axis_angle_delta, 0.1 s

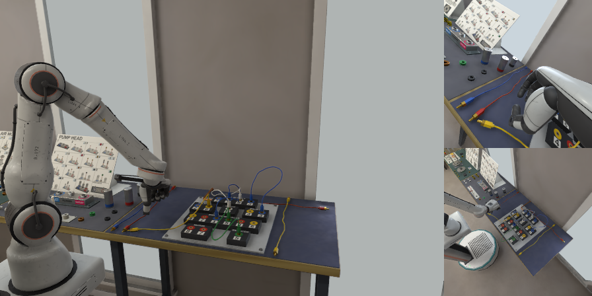R 502 -80 917, 11 20 -97, 93 34 17, 11, tips 25 44 155, 25 90 157, 9 62 105, -14 56 94, -30 56 84. Base. Camera -542 -717 1477, 92 28 -26, 29 -96 -2

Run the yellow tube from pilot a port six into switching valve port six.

position: -3.5 0.0 -1.1; rotation: 0.48 0.69 0.55 9.7; gripper: 1.1; index: 0.0 0.0 0.0; middle: 0.0 0.0 0.0; ring: 0.0 0.0 0.0; little: 0.0 0.0 0.0
base: 0.0 0.0 0.0
